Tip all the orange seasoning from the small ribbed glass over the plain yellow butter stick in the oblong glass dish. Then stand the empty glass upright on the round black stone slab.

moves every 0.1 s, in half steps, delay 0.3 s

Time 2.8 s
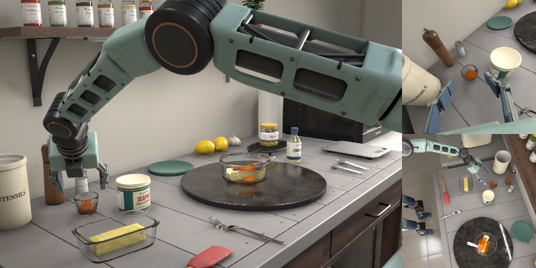C512 R423575490486571569598500520084e492490388

R493546546
R494548548
R493546546
R493534534
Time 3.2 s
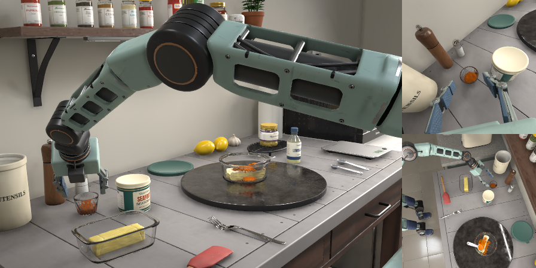C512 R422582497486571569598500520079e492499395

R494524521
R496512510
hold
hold
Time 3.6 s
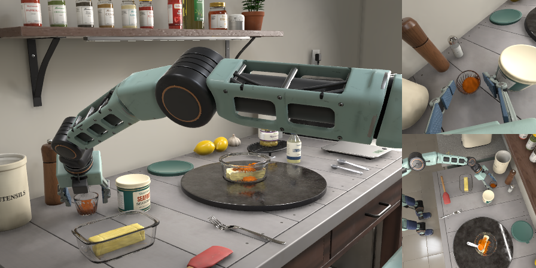C512 R420590505486571569598500520079e494512403

R500498500500500500471
hold
hold
hold
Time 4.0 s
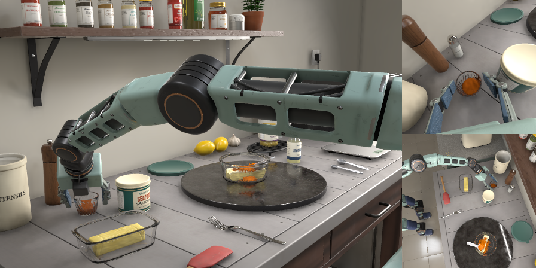C512 R420591506486571569598500520077e494513404

hold
hold
hold
hold
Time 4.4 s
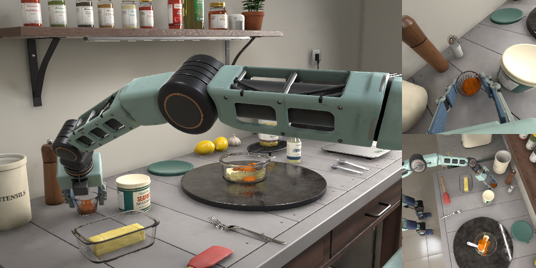C512 R420591506486571569598500520061e494513404

R501482499
R501462496
R503442481500508500500
R508436467500520500500
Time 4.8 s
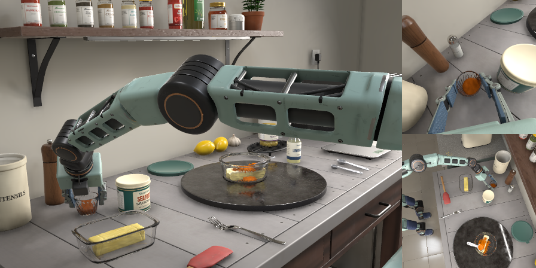C512 R420590506486571569598500520061e494511403

R515434446501528499500
R521440427499532499500
R523452418490530499500
R523466421479526500500
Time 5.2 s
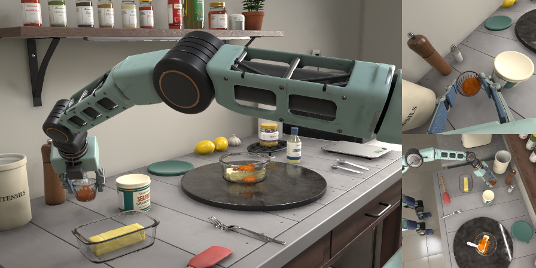C512 R422577499494571570600500508061e492502396

R524480430469522501500
R520486434465518503500
R518490436466516504500
R518494433465516506500
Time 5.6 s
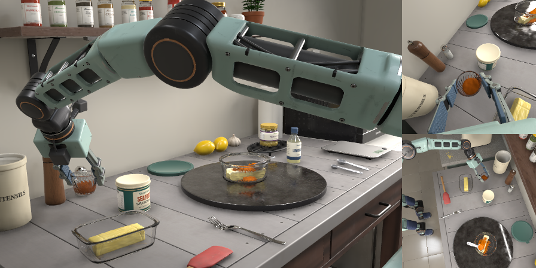C512 R427569482507580560599500488061e492492390

R520498431465516506500
R518500433466516507500
R517502431466516510500
R518504433466516510500
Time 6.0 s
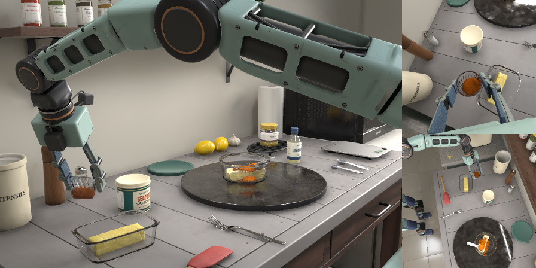C512 R431567467509592537597500477061e496485392

R518508436466516510500
R516512441468514511500
R513514450472514510500
R510512460476510508500
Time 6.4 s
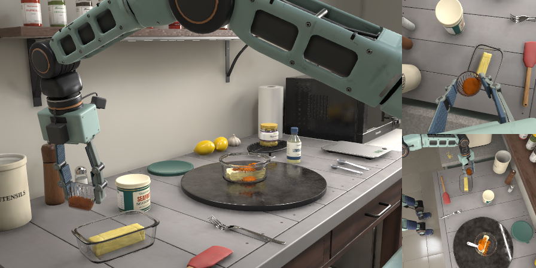C512 R435568452504599513594500465061e501476394

R507510471482508508500
R503506481489506506500
hold
R500502497497500500500
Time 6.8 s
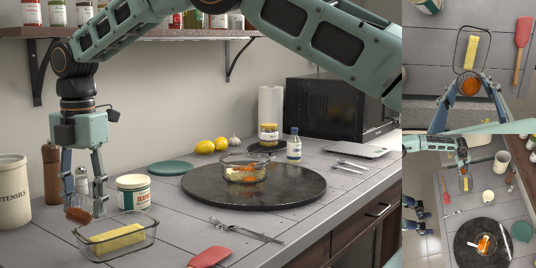C512 R437571443497600495591500458061e505472397

hold
hold
hold
hold
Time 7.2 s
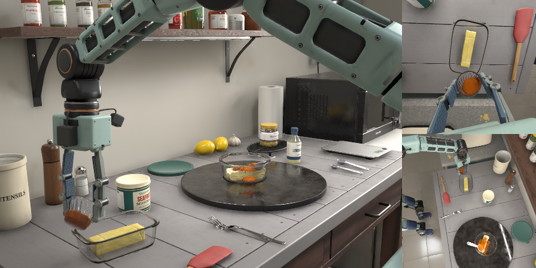C512 R437571442496600492590500456061e506472398

hold
R500500503496504502500
R500502503490508505500
R500506506483512509500
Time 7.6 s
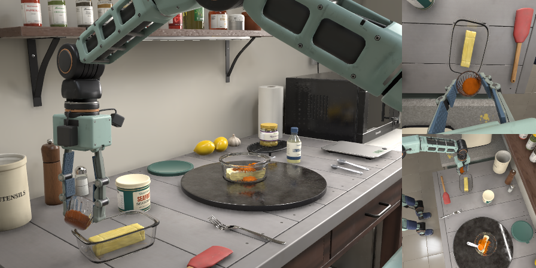C512 R437571442496600492590500456061e506472398

R500510506479516514500
R497510506475518515500
R499512507474518517500
R502512507474518520500
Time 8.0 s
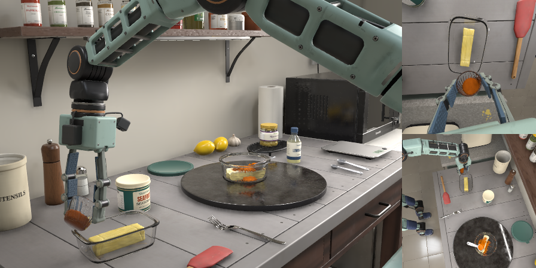C512 R437573443489598482586500449061e508473404

R503514506473516521500
R503514508473514521500
R505514507474510522500
R503508506478506521500
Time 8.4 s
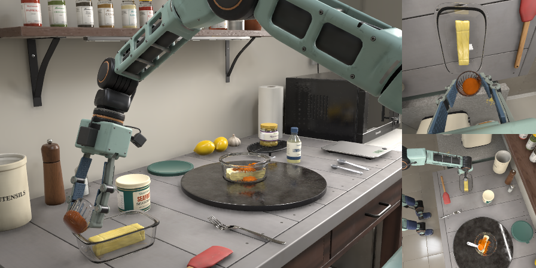C512 R437575444472589465578500438061e514476414

R506504505480504519500
R506500508479502516500
R510500509481500515500
R513500512482500516500
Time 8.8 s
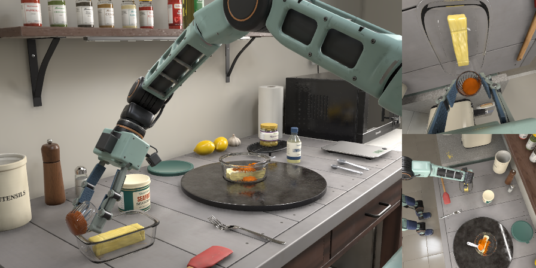C512 R438578446457577452574500433061e521481424

R516500515482500516500
R519502518482500516500
R519502518482500516500
R521502516484500515500
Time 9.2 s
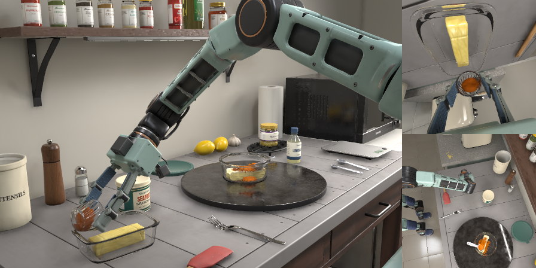C512 R441578449448563442574500433061e526488432

R519500518482500516500
R518500516482500516500
R518500516482500516500
R519500515482500516500
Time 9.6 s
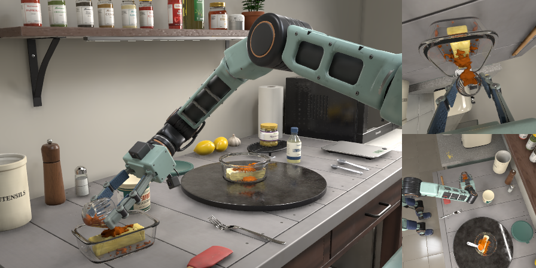C512 R445578452441548435574500433061e532498439

R521502516484500515500
R518502516484500515500
R516502515481500515500
R510502509481500515500
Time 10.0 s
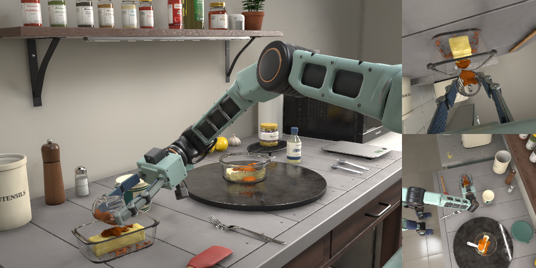C512 R449578456437532430574500433061e536510443

R506502505484500515500
R502502504485500513500
R503504503489500509500
R501502501495500506500
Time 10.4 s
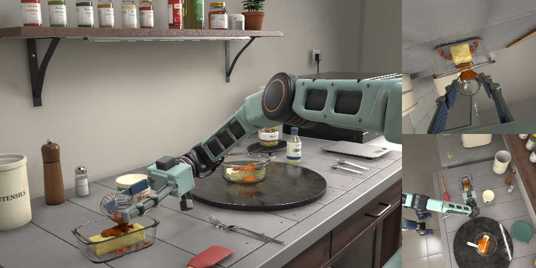C512 R452578458434515426575500433061e539525445

hold
hold
hold
hold
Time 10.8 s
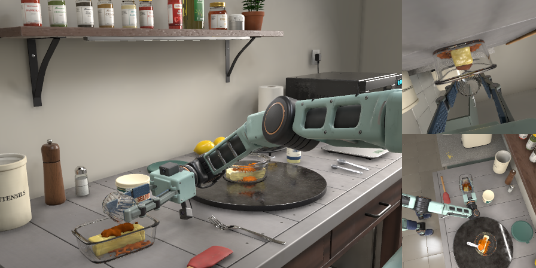C512 R452579459434508426575500433061e538533444

hold
hold
R500496500505500494500
R500490500511500491500
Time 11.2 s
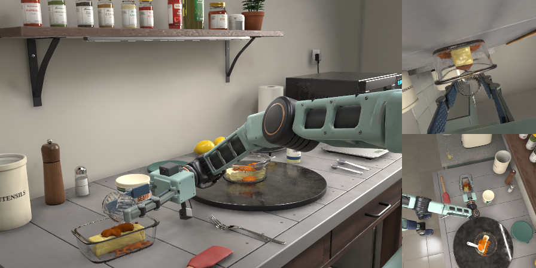C512 R452579459434508426575500433061e538533444

R503484503516500485500
R504484504520500481500
R507482510526500478500
R510482512527500476500
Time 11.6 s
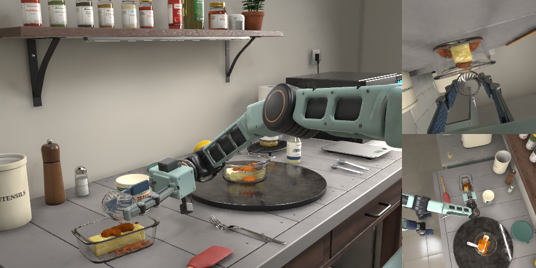C512 R452577459434518427575500433061e539522445

R515482516529500475500
R518486519529500475500
R520488526529500475500
R524490530527500473500
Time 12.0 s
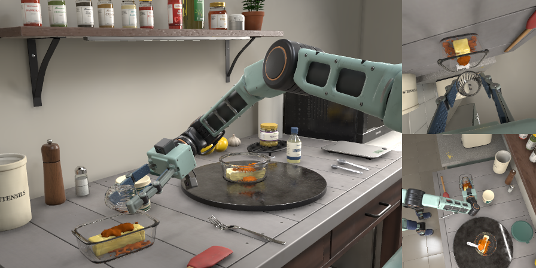C512 R454573462439543433574500433061e538502443

R528492534527500473500
R533492538529498475500
R536492541527498476500
R537494545527500476500
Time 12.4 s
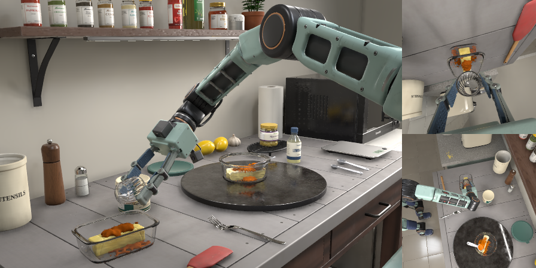C512 R460571468450568445574500433061e535488437

R539496549529500475500
R542498549529500475500
R543498553529500475500
R546498553527500473500
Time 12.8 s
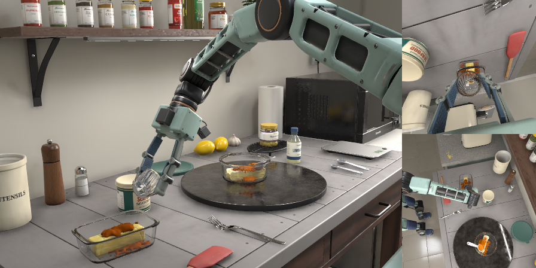C512 R468570478465585461575500433061e533481433

R545500555526500475500
R545502555527500476500
R548502555529500475500
R546502553529500475500
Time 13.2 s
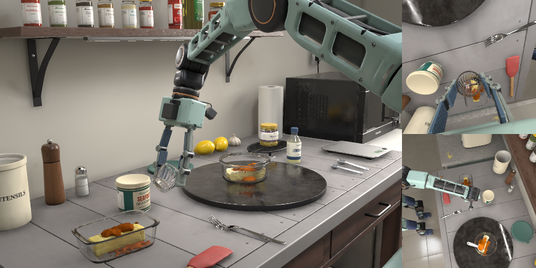C512 R478570490483597481574500433061e529478429

R545504555529500475500
R543504553529500475500
R542506552529500475500
R540506548529500475500
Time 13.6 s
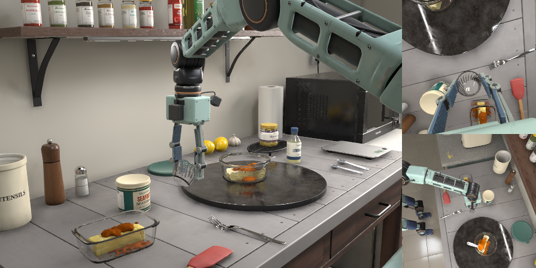C512 R489570502502600502574500433061e525477425

R539508544529500475500
R534508540529500475500
R531512537529500475500
R528512534529500475500
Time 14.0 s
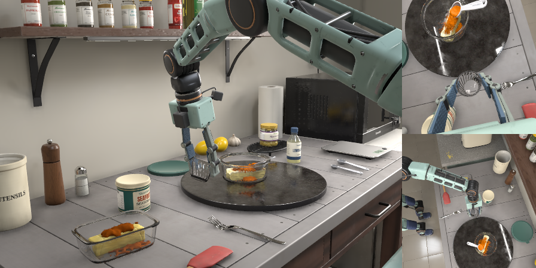C512 R498572513520595523574500433061e518479421

R525514529527500473500
R521518525527500476500
R519528523525500479500
R516536521518500484500
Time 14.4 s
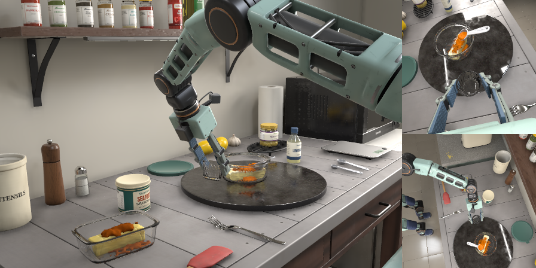C512 R504574521538583542574500433061e510486416

R510538512509500490500
R506534505
R501518501
hold
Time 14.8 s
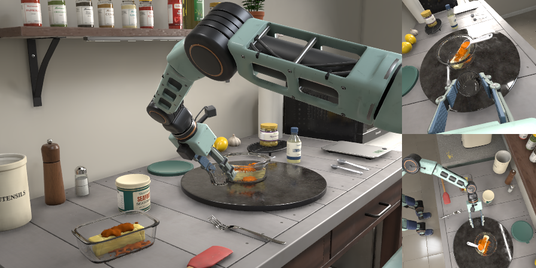C512 R508582525548571552574500433061e503497414

R501500499
hold
hold
R500504500
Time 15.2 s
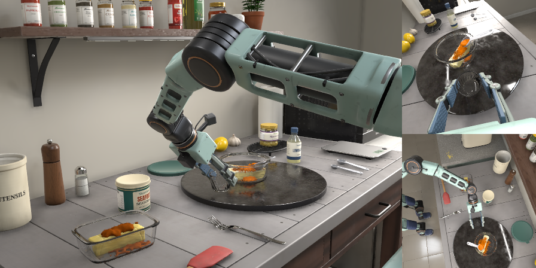C512 R508584525548571552574500433061e503498414

R500508500
R500512500
R499512499
R500512500
R500500500
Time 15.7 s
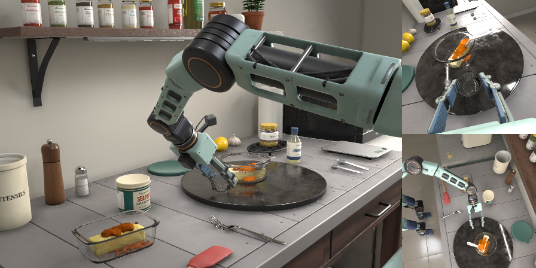C512 R508585525548571552574500433061e503499414

hold
hold
hold
hold
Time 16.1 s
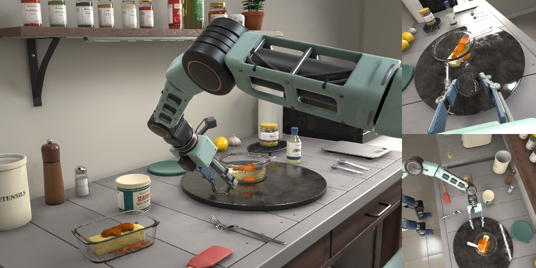C512 R508586525548571552574500433061e503499414

hold
R500500500500500500521
hold
hold
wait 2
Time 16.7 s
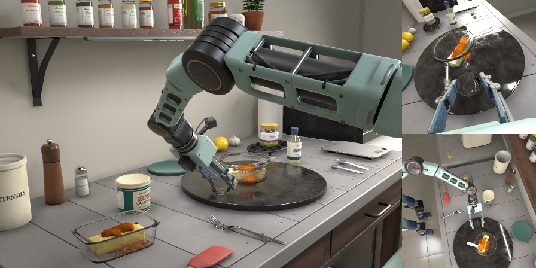C512 R508586525548571552574500433066e503499414

R494490495
R490478488501500501500
R484462479
R479450475
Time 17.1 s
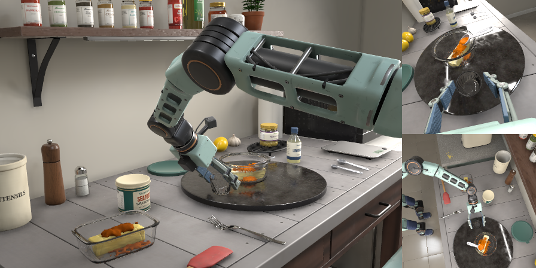C512 R508586525548571552574500433082e503499414

R475438471
R473430470
R475430471
R481444477
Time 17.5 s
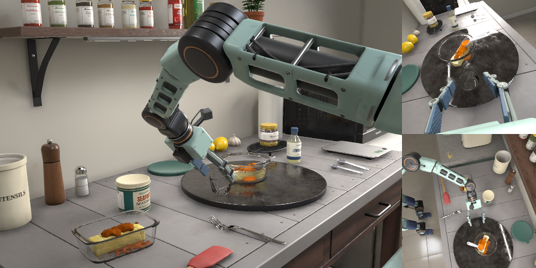C512 R504577521547571553574501433082e501491408

R487458485
R490470491
R496484496
R500496500
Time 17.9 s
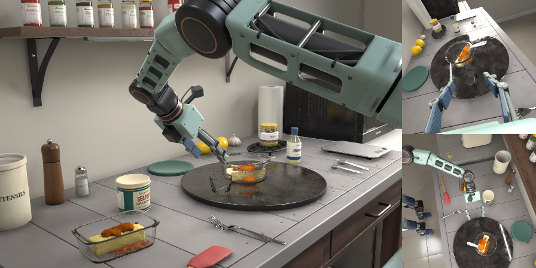C512 R499563515547571553574501433082e501483403

hold
hold
hold
hold
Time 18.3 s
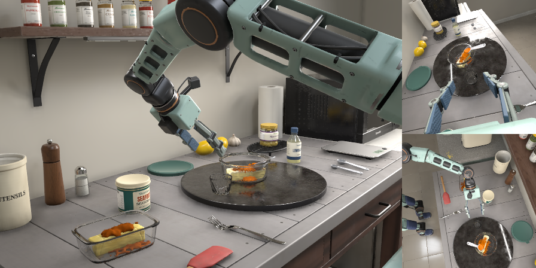C512 R498560514547571553574501433082e502483402

R500500500
hold
hold
hold
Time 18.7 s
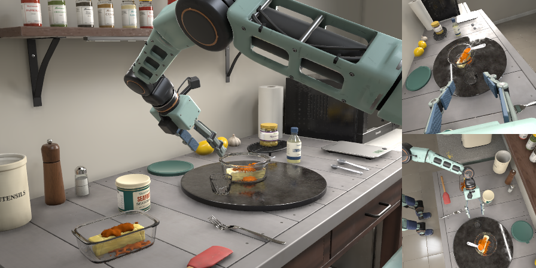C512 R498560514547571553574501433082e502483402

hold
hold
hold
hold
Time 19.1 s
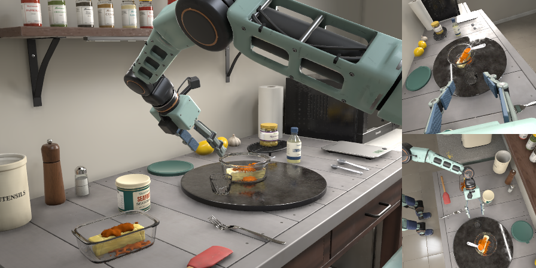C512 R498560514547571553574501433082e502483402

done
